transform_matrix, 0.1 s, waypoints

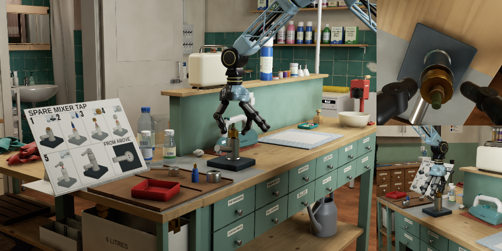R 730 247 145, -1 0 -100, -91 -41 1, 55, tips 0 -40 176, 30 125 157, 0 38 178, -30 124 157. Camera -391 1740 482, 66 -73 -17, -74 -67 0
matrix: 0.415 -0.910 -0.007 0.730 -0.910 -0.414 -0.002 0.247 -0.001 0.007 -1.000 0.145; gripper: 0.055; thumb: 0.000 -0.040 0.176; index: 0.030 0.125 0.157; middle: 0.000 0.038 0.178; ring: -0.030 0.124 0.157

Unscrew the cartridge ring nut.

matrix: 0.422 -0.907 -0.005 0.731 -0.907 -0.422 -0.002 0.246 0.000 0.005 -1.000 0.146; gripper: 0.040; thumb: 0.000 -0.033 0.176; index: 0.030 0.124 0.157; middle: 0.000 0.030 0.178; ring: -0.030 0.124 0.158
